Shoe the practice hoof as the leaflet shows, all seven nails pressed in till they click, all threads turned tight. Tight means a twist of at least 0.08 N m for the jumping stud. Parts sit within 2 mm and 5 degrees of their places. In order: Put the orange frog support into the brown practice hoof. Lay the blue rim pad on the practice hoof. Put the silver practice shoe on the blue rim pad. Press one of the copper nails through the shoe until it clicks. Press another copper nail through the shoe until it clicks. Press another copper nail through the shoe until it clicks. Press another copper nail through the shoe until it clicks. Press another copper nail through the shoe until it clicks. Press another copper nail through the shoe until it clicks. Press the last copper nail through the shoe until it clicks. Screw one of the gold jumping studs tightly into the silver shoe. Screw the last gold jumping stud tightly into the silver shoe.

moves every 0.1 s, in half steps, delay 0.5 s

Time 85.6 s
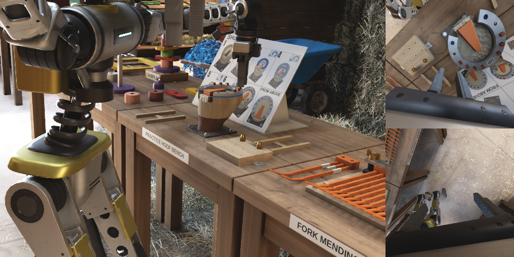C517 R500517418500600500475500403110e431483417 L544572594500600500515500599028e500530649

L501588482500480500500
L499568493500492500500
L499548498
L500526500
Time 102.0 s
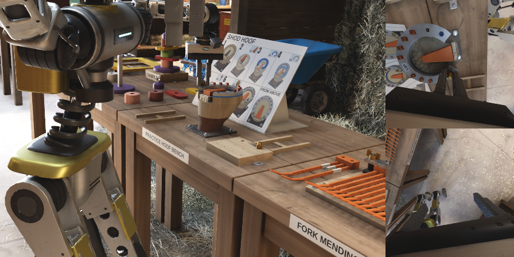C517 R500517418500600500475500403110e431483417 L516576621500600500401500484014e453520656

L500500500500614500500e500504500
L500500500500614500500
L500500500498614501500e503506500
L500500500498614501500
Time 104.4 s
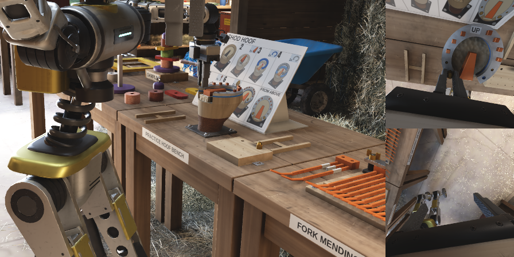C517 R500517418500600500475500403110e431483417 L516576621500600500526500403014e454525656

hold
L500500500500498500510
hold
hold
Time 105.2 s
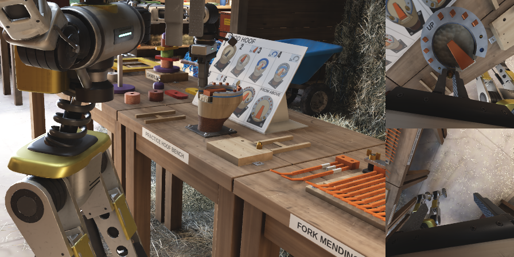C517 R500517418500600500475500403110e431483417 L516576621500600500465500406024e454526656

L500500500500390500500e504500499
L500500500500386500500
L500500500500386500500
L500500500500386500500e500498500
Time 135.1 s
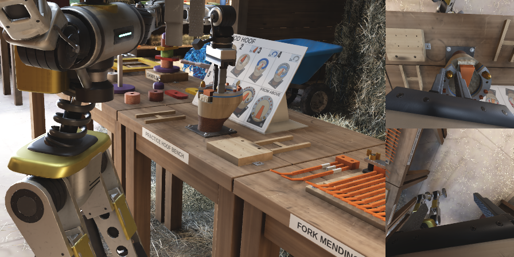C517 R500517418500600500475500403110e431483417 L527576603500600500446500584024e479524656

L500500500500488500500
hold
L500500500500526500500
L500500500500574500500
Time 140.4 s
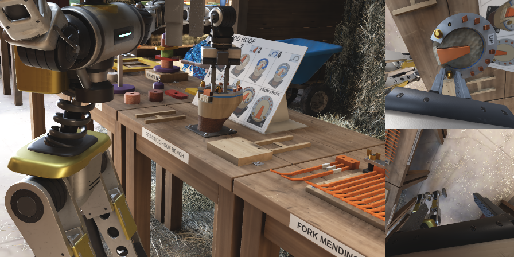C517 R500517418500600500475500403110e431483417 L528577603500600500596500529024e480525656

L500500500500386500500
L500500500500386500500
L500500500500386500500e501506502
L500500500502386499500
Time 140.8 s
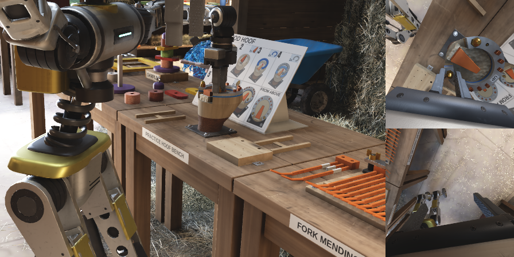C517 R500517418500600500475500403110e431483417 L527577603500600500540500592024e480525656

L500500500502386499500
L500500500500384500500
L500500500500410500476
L500500500500458500500
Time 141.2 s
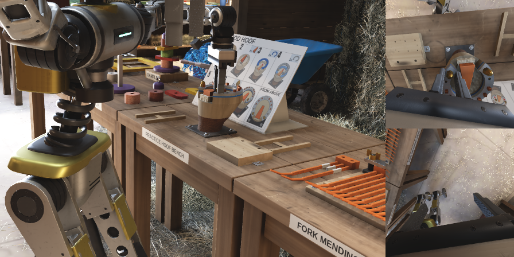C517 R500517418500600500475500403110e431483417 L527577603500600500456500590024e479525656

hold
hold
L500500500500526500500
L500500500500572500500
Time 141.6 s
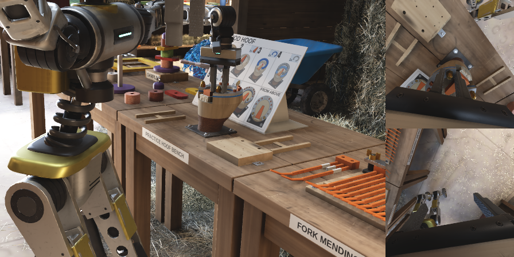C517 R500517418500600500475500403110e431483417 L528577603500600500403500526024e479525656

L500500500500604500500
L500500500500614500500
L500500500500614500500
L500500500500614500500
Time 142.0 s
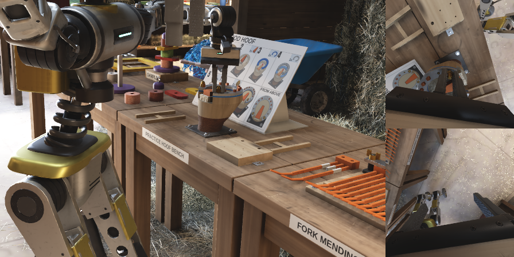C517 R500517418500600500475500403110e431483417 L527577603500600500402500518014e479525656

L500500500500614500500e503506500
L500500500500614500500
L500500500498616501500
L500500500501616502500
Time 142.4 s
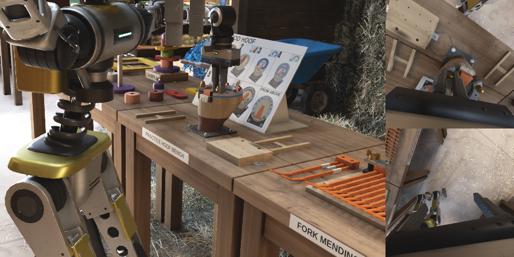C517 R500517418500600500475500403110e431483417 L527577603500600500442500582014e479524656

L500500500500614500500
L500500500498614501500
L500500500500614500500
L500500500500614500500
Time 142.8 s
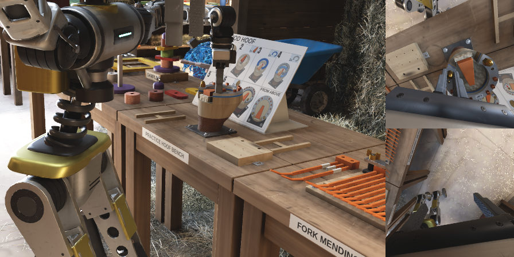C517 R500517418500600500475500403110e431483417 L527577603500600500525500597014e479525656

L500500500498614501500
L500500500500614500500e503506500
L500500500500614500500
L500500500500616500500
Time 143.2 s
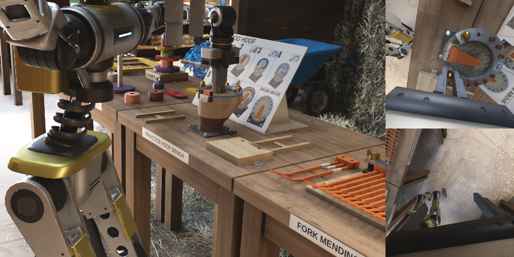C517 R500517418500600500475500403110e431483417 L527577603500600500590500543014e479525656

L500500500500614500500
L500500500500614500500
L500500500500614500500
L500500500501614502500
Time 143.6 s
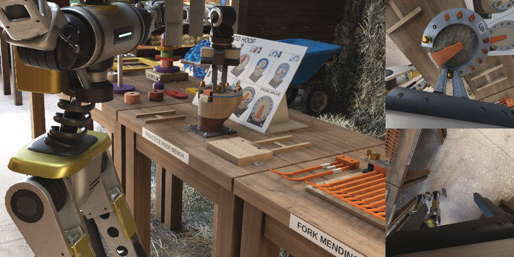C517 R500517418500600500475500403110e431483417 L527577603500600500591500459014e479525656

L500500500501614502500
L500500500500616500500
L500500500500590500500e501504502
L500500500500542500500
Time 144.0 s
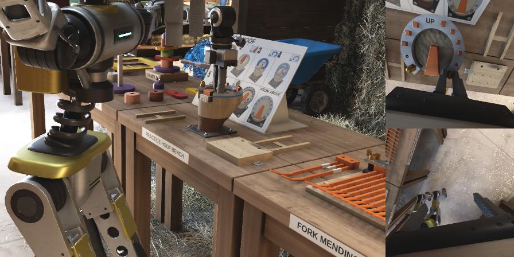C517 R500517418500600500475500403110e431483417 L527577603500600500527500404014e479525656

hold
hold
L500500500500500500510
hold
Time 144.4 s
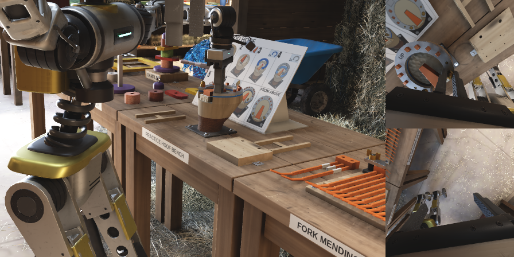C517 R500517418500600500475500403110e431483417 L527577603500600500445500416014e479525656

hold
hold
L500500500500492500500
L500500500500452500500
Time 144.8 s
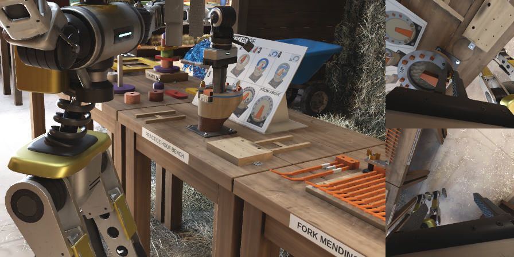C517 R500517418500600500475500403110e431483417 L528577603500600500437500422015e479525656

L500500500500408500500
L500500500500388500500
L500500500500386500500
L500500500500386500500
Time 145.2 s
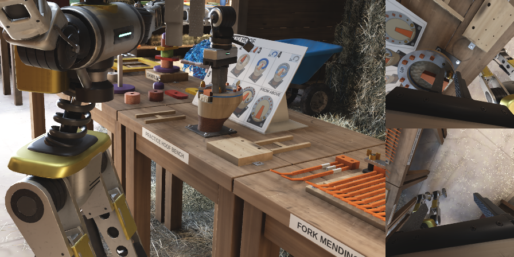C517 R500517418500600500475500403110e431483417 L528577603500600500439500421024e479525656

L500500500500386500500e501504502
L500500500500386500500
L500498500500386500500
L500500500500386500500
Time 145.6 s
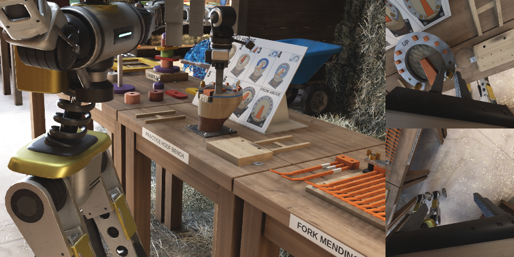C517 R500517418500600500475500403110e431483417 L527577603500600500511500401024e479525656

L500500500502384499500
L500500500502384499500
L500500500500386500500
L500500500500386500500e500504503
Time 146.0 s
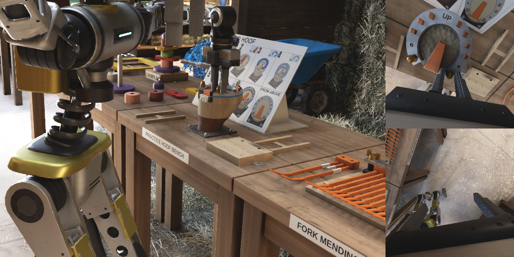C517 R500517418500600500475500403110e431483417 L527577603500600500583500445024e480525656

L500500500500386500500
L500500500500386500500
L500500500502386499500
L500500500502386499500
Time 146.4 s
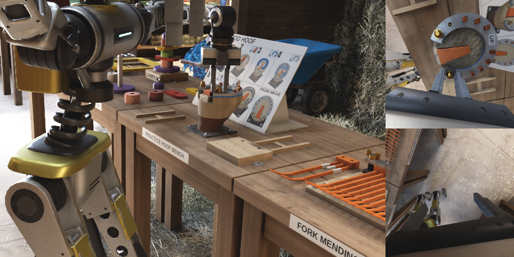C517 R500517418500600500475500403110e431483417 L528577603500600500596500529024e480525656

L500500500500386500500
L500500500500386500500
L500500500500386500500e501506502
L500500500500386500500
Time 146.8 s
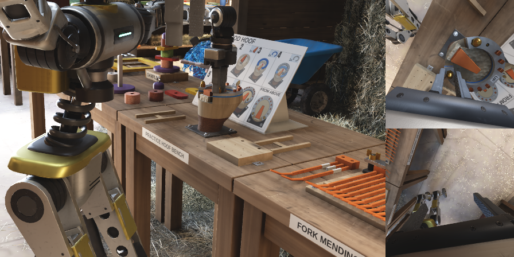C517 R500517418500600500475500403110e431483417 L528577603500600500540500592024e480525656

L500500500502386499500
L500500500502384499500
L500500500500392500476
L500500500500434500500
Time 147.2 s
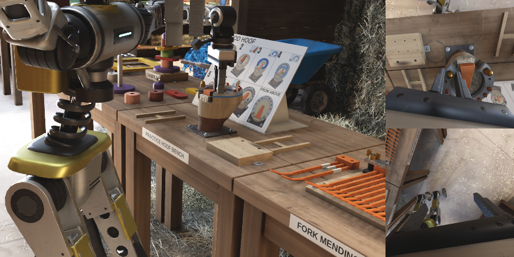C517 R500517418500600500475500403110e431483417 L527577603500600500455500590024e479525656

L500500500500478500500
hold
L500500500500508500500
L500500500500548500500
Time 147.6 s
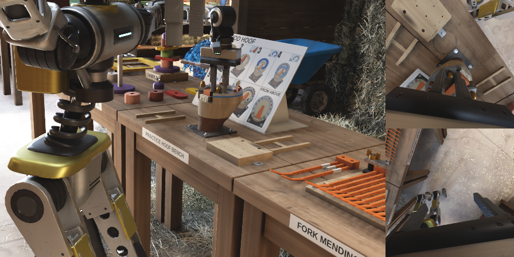C517 R500517418500600500475500403110e431483417 L527577603500600500403500525020e479525656

L500500500500592500500
L500500500500610500500
L500500500500612500500
L500500500500614500500
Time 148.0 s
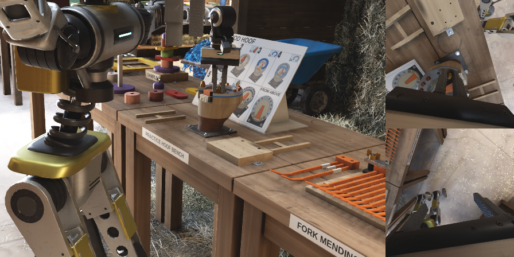C517 R500517418500600500475500403110e431483417 L527577603500600500402500518014e479525656

L500500500500614500500e503506500
L500500500500612500500
L500500500498614501500
L500500500501614502500
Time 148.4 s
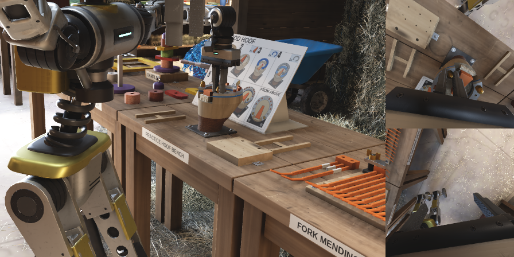C517 R500517418500600500475500403110e431483417 L528577603500600500441500581014e479524656

L500500500500612500500
L500500500498614501500
L500500500500614500500
L500500500500614500500
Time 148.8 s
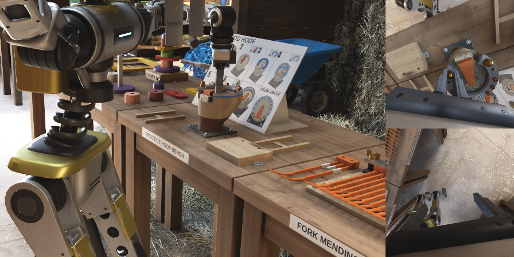C517 R500517418500600500475500403110e431483417 L528577603500600500524500597014e479525656

L500500500500614500500
L500500500500612500500e503506500
L500500500501612502500
L500500500500614500500
